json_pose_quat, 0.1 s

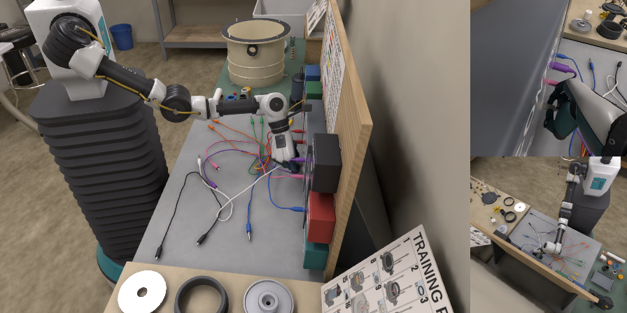R 639 -344 856, 48 5 -88, -37 -90 -25, 1, tips 13 35 106, 18 57 109, 7 45 63, -10 44 56, -22 42 51. Base. Camera 341 -1115 1583, 9 76 -64, 99 -16 -5
{"arm": {"position": [0.639, -0.344, 0.856], "rotation": [0.079, -0.945, 0.214, -0.235], "gripper": 0.001, "thumb": [0.013, 0.035, 0.106], "index": [0.018, 0.057, 0.109], "middle": [0.007, 0.045, 0.063], "ring": [-0.010, 0.044, 0.056], "little": [-0.022, 0.042, 0.051]}, "base": [0.000, 0.000, 0.000]}

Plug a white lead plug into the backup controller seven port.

{"arm": {"position": [0.637, -0.343, 0.856], "rotation": [0.079, -0.945, 0.215, -0.234], "gripper": 0.000, "thumb": [0.017, 0.038, 0.106], "index": [0.019, 0.055, 0.106], "middle": [0.007, 0.044, 0.068], "ring": [-0.010, 0.042, 0.060], "little": [-0.022, 0.041, 0.053]}}
